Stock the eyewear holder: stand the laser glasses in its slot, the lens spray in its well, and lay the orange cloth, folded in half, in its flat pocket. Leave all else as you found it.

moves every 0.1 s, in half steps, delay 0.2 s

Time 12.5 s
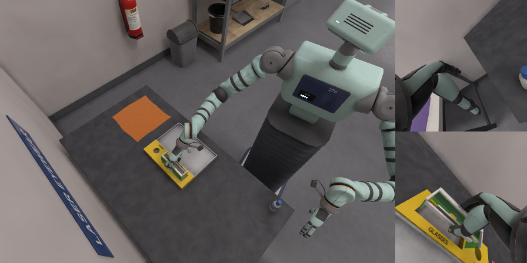C557 R473752362489599491431486429039t513513604i517564605m503565605e531716447 L612732293500600500555500584081t513510603i518411604m503410605e698700322

R507504502
R503506501501500497500
R497506499504500492500
R497506499505500492500
R497506499504500492500
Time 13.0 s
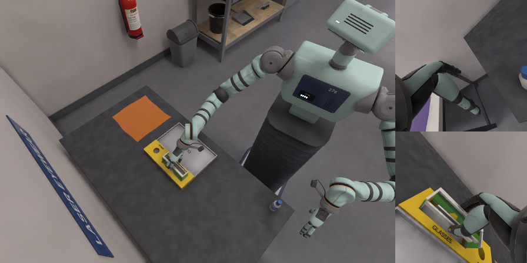C557 R474755362490599492431488429039t513513604i517564605m503565605e531716446 L612732293500600500555500584081t513510603i518411604m503410605e698700322

R497506499504500494500
R497506499504500494500
R497506499504500494500
R500504500502500495500
R501506502
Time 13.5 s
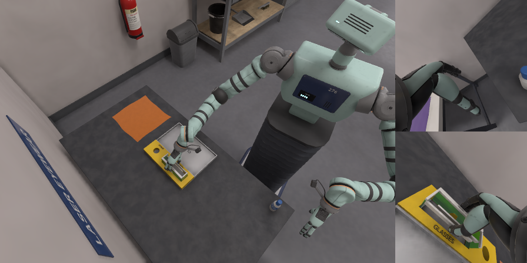C557 R473758361498600496430496429039t513513604i517564605m503565605e530714442 L612732293500600500555500584081t513510603i518411604m503410605e698700322

R501504502
hold
hold
R503498501t500514498i500491498m500495499 Lt500497501i500503501m500503500
Rt500504500i500497500m500498500 Lt500492501i500509501m500509500
Rt500499500i500501500m500501500 Lt500488501i500511501m500512500
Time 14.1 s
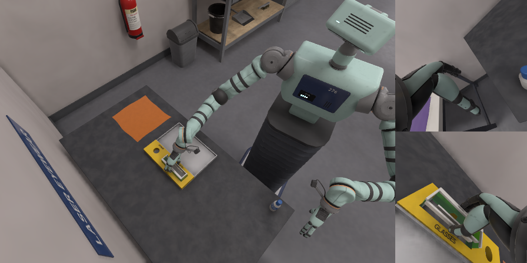C557 R473759361499600497430497429039t513513604i517564605m503565605e530714441 L612732293500600500555500584081t513510603i518411604m503411605e698700322

Rt500499500i500501500m500501500 Lt500488500i500512500m500512500
Rt500498500i500502500m500502500 Lt500494501i500502500m500501500
Rt500498500i500502500m500502500 Lt500480499i500512500m500506499
Rt500495500i500506500m500506500 Lt500498500i500499500m500501500
Ri500505500m500504500 Lt501485499i500510500m500506500
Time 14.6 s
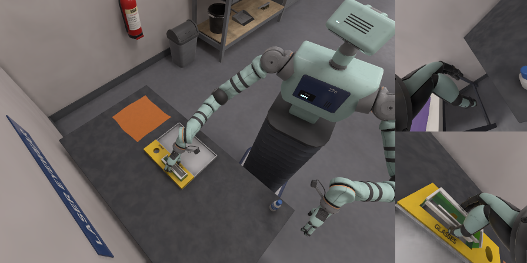C557 R473760361499600497430497429044t512511605i517567606m503567605e530714441 L612732293500600500555500584058t513494605i518425606m503423605e698700322

Rt500497500i500503500 Lt500507499i500497499m500501500
Lm500501500
Lt499509500
Li500498500
hold
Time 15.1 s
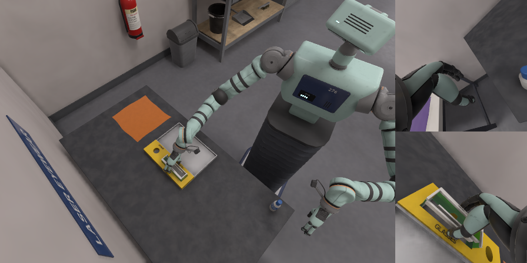C557 R473760361499600497430497429052t512507605i517572606m503571605e530714441 L612732293500600500555500584054t513493604i518427605m504427605e698700322

hold
R503490501 L500498504
R503466501 L488502519500502500500
R501440502500498500500 L475506535500504500500
R501416502502488499500 L463510550500506500500
R501402502504478499500 L453514564500508500500
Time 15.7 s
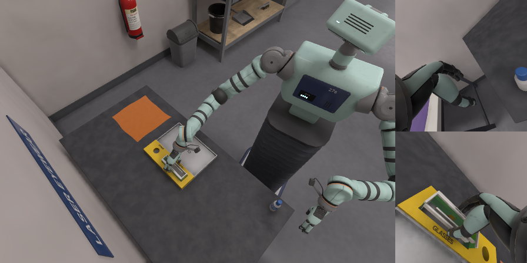C557 R473753361499600497430497428052t512507605i517572606m503571605e528713442 L609733297500600500556500583056t512495605i518426605m504427605e696702322

R501408502504476500500 L449514568500508500500
R501428502504478499500 L451514563500508500500
R502458499502486499500 L462512553500508500500
R502484499502496499500 L473506538
L488502519
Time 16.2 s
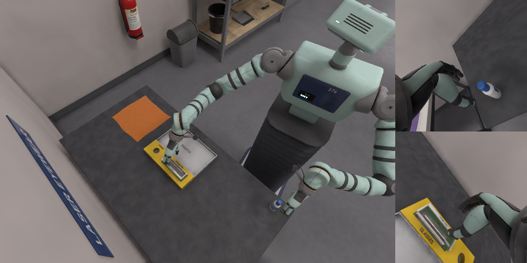C557 R473733361500600500445500417052t512507605i517572606m503571605e522705443 L595738314500600500562500578056t512495605i518426605m504427605e684708326

R504496500
hold
hold
L503496501
Li500501500
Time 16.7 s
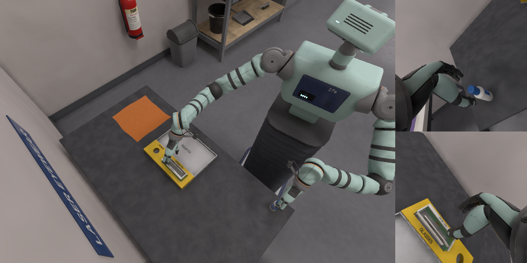C557 R473733361500600500445500417052t512507605i517572606m503571605e522705442 L594739316500600500563500578056t512495605i518426605m504427605e682709326

L503510501500502500500t500495500i500505500m500505500
L503532501t500491500
R503496501 L503548501t500496500i500505500m500505500
L503556501t500497500i500505500m500505500
L503552501t500501500i500501500m499500500
L504542500t501489499i500507500m500503500
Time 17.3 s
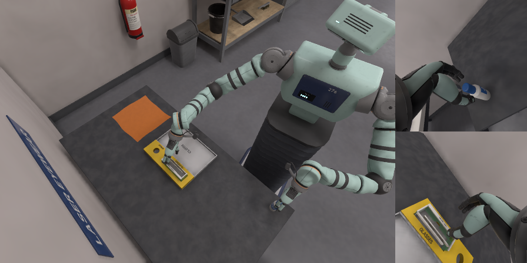C557 R473733361500600500445500417052t512507605i517572606m503571605e522705442 L593747316500600500563500577045t513489605i518431605m504432605e683712329

L504528500t500498500i500502500
Lt501492499i500506500m500504500
Lt500502500i500499500m500501500
hold
hold
